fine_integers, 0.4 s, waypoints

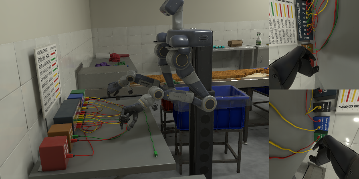R 444 -336 83, 17 -72 -67, 96 27 -5, 11, tips 15 29 124, 15 65 126, 7 43 74, -10 40 66, -22 39 60. L 375 293 82, 38 60 -71, -85 53 -1, 11, tips 15 -28 124, 15 -65 125, 7 -43 74, -10 -40 66, -21 -39 60. Base. Camera 406 1492 589, -7 -97 -25, -100 8 -5
44412,-33585,8280,14350,19450,-6888,1064,1533,2860,12437,1506,6530,12559,654,4319,7413,-988,4037,6607,-2155,3901,5972,37525,29334,8175,-11686,21033,4738,1101,1544,-2815,12398,1499,-6517,12513,669,-4316,7378,-986,-3994,6592,-2127,-3867,5987,0,0,0

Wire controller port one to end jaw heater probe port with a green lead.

30175,-32468,6410,16662,18052,-7315,985,1574,2883,12437,1527,6491,12557,568,4302,7391,-991,4049,6601,-2100,3902,5955,29423,38884,6215,-15339,19152,6300,962,1526,-2798,12399,1486,-6417,12503,661,-4301,7350,-991,-4033,6575,-2056,-3881,5935,0,1,2
